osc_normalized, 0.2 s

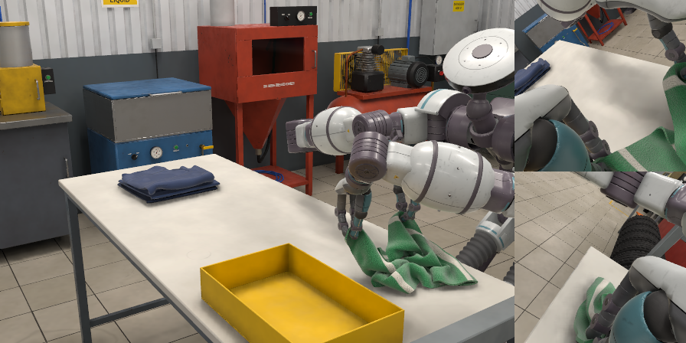R 598 110 115, -1 4 -100, 1 100 4, 0, tips 21 42 155, 32 61 154, 5 60 155. L 800 117 120, -1 -2 -100, 31 95 -3, 0, tips 21 -48 154, 32 -63 155, 6 -62 154. Base. Camera 1694 1079 658, -52 -81 -29, -84 54 -1

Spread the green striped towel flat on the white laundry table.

[-0.005, -0.074, 0.179, -0.021, 0.000, 0.000, 1.00, 0.000, 0.000, 0.000, 0.000, 0.000, 0.000, 0.000, 0.000, 0.000, 0.060, -0.106, 0.167, -0.012, 0.005, 0.056, 1.00, 0.000, 0.000, 0.000, 0.000, 0.000, 0.000, 0.000, 0.000, 0.000, 0.000, 0.000, 0.000]
